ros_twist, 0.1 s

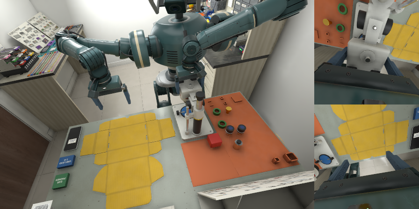R 320 -358 246, 0 0 -100, 0 -100 0, 110. L 269 -20 195, 1 0 -100, 0 -100 0, 100. Base. Camera 775 -187 667, -69 0 -73, 15 98 -14

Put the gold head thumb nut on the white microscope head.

right_twist: {linear: {x: 0.000, y: 0.000, z: 0.000}, angular: {x: 0.00, y: 0.00, z: 0.00}}
right_gripper: {position: 0.110}
left_twist: {linear: {x: -0.003, y: -0.004, z: 0.060}, angular: {x: 0.00, y: 0.00, z: 0.00}}
left_gripper: {position: 0.109}
cmd_vel: {linear: {x: 0.000, y: 0.000}, angular: {z: 0.00}}
